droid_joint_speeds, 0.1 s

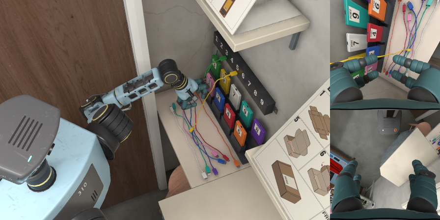R joints 150 29 -103 96 144 -103 -23, 330 -81 565, 0 0 -100, 0 100 0, 112, tips 19 -66 131, 19 66 131, -19 66 131, -19 -66 131. L joints -48 16 78 126 57 -84 18, 166 615 219, 37 33 -87, -43 -77 -47, 26, tips 19 21 109, 19 -21 109, -19 -21 109, -19 21 109. Torso joints 850. Base. Camera 502 -124 1240, -34 50 -80, 87 49 -6

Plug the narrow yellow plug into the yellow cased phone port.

[0.00, 0.00, 0.00, 0.01, 0.00, 0.01, 0.00, 0.00, 0.000, 0.000, 0.000, 0.000, 0.000, 0.000, 0.000, 0.000, 0.000, 0.000, 0.000, 0.000, -0.06, -0.48, -0.59, 0.20, -0.86, 0.61, -1.31, 0.77, 0.000, 0.000, 0.000, 0.000, 0.000, 0.000, 0.000, 0.000, 0.000, 0.000, 0.000, 0.000, 0.004, 0.000, 0.000, 0.00]
